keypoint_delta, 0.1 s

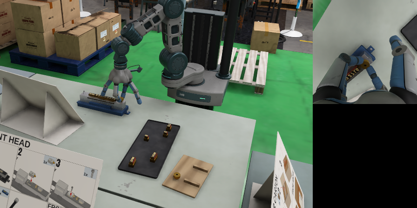R -145 771 1385, 0 100 0, -35 0 -94, 18, tips 0 -18 156, 97 0 156, 0 19 156, -98 0 156. Base. Camera 1703, 2 50 87, 100 -4 0

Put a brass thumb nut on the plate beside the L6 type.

R498501497495500487506500515t500506497i500500500m500489494r500500500 B500500500
